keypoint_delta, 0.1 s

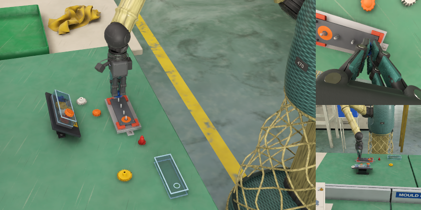R -108 886 1173, -1 100 1, -32 -1 95, 7. Base. Camera 961, 3 63 78, 100 -4 0

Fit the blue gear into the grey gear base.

R500501500499499506502499493 B500500500
